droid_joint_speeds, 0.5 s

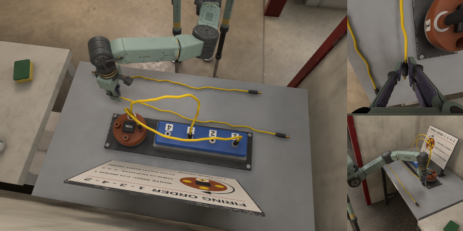R joints 6 111 81 69 77 103 -147, 673 -409 85, 8 -4 -100, 93 -36 9, 15. Torso joints 529. Base. Camera 1116 -191 922, -38 0 -93, 6 100 -2

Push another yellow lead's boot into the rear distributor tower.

[0.86, 0.10, 0.65, -0.98, 0.65, 0.10, 0.68, 1.00, 0.000, 0.000, 0.000, 0.000]
